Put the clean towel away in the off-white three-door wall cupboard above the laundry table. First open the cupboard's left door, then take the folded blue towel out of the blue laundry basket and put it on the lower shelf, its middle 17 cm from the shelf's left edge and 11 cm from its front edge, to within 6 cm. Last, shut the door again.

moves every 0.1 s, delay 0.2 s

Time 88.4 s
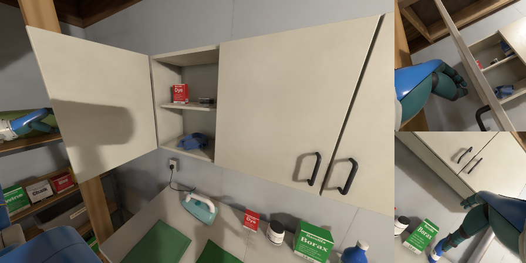C518 R603622292537562570529421554096t515488623i521606624m504606625e547638174 L385531369568550553478584450004t515462624i521444626m504444625e388586298 E531518

hold
hold
L502498497
hold
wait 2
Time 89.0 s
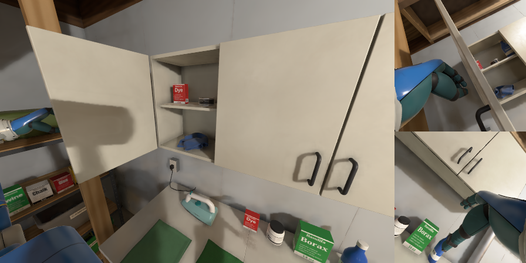C518 R603622292537562570529421554096t515488623i521606624m504606625e547638174 L385531369568550553478584450004t515462624i521444626m504444625e388587298 E531518

L506498497
L514498496
L525499494500501500500
L535499491
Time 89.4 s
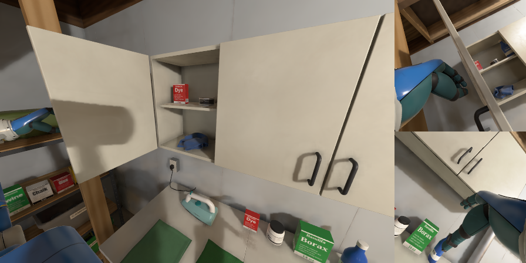C518 R603622292537562570529421554096t515488623i521606624m504606625e547638174 L388531369568550553478584450004t515462624i521444626m504444625e389588297 E531518

L546499489500501500500
L553499487
L556498488500502500500
L557498489
